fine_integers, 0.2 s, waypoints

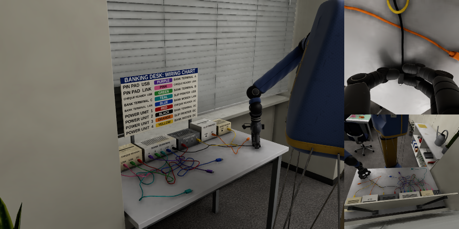R 371 -597 2, -9 -2 -100, 25 -97 0, 5, tips 0 -15 157, 15 11 158, -15 14 159. Camera 118 1081 721, 44 -85 -29, -89 -45 -2
37130,-59705,210,31024,3881,-1385,520,0,-1534,15713,1517,1087,15794,-1517,1385,15923

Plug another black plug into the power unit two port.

37194,-59692,2125,31031,3878,-1446,0,0,-302,14975,1517,248,15353,-1517,225,15317
